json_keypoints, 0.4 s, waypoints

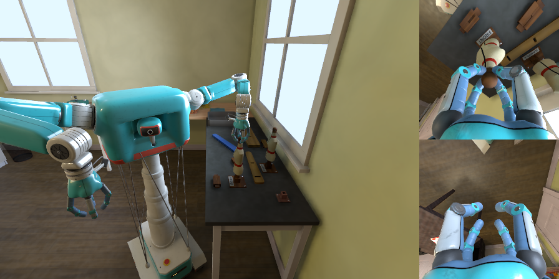R 423 -305 318, 1 -1 -100, 100 -1 1, 34, tips 0 -24 123, 24 0 123, 0 23 123, -24 0 123. L 302 402 287, 1 1 -100, -87 50 0, 20, tips 0 17 122, 16 0 123, 0 -16 123, -17 0 123. Base. Camera 947 -266 754, -72 52 -45, 58 81 1
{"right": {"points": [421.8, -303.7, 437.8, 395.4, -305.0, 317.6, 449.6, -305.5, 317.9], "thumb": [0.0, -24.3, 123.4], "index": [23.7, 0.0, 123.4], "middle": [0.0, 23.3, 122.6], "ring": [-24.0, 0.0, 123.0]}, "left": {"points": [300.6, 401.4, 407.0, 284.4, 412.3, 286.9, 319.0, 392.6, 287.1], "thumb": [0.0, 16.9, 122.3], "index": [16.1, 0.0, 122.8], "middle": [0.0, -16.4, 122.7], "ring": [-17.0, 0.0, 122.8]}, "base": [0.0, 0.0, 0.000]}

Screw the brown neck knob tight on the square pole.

{"right": {"points": [421.8, -303.6, 437.8, 395.4, -304.8, 317.7, 449.6, -305.4, 318.0], "index": [22.9, 0.0, 123.2], "middle": [0.0, 23.0, 122.6], "ring": [-23.9, 0.0, 123.0]}, "left": {"points": [301.2, 401.7, 408.1, 277.9, 408.5, 288.0, 325.8, 397.4, 288.1], "thumb": [0.0, 22.1, 122.4], "index": [20.0, 0.0, 122.9], "middle": [0.0, -20.3, 122.9], "ring": [-20.8, 0.0, 122.9]}}
